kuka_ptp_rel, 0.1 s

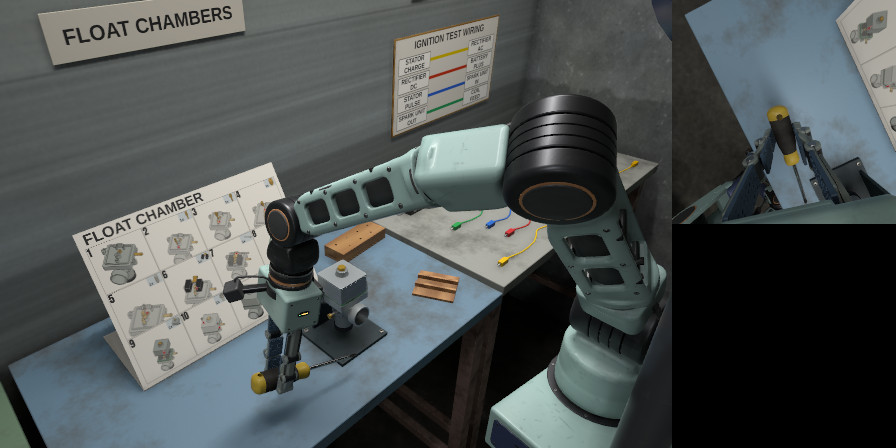R joints 85 -35 118 109 47 54 -76, 346 383 90, 5 17 -98, 100 -5 4, 32. Torso joints 284. Base. Camera -197 622 719, 71 -47 -52, -56 -82 -3

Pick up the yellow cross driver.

PTP_REL {A1 -6.05, A2 6.12, A3 -4.03, A4 5.71, A5 -1.33, A6 -4.54, A7 0.14}
GRIP(28.1)
